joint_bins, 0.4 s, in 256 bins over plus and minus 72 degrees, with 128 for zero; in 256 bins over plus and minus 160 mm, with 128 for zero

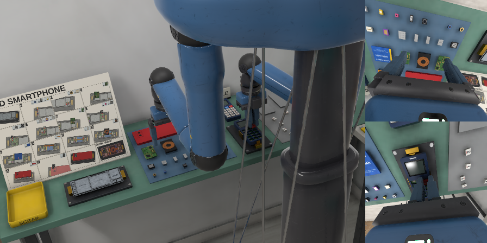R joints -27 -3 109 2 -109 -152, 359 -62 52, -7 0 -100, 0 -100 0, 13. L joints 5 -8 119 0 -111 -5, 373 239 82, 0 0 -100, 0 100 0, 94. Torso joints 731. Base. Camera -842 538 1006, 79 -23 -57, -34 -94 -9

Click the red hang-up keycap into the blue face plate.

128 128 125 128 131 128 23 128 128 128 128 128 128 255 128 128 128 128
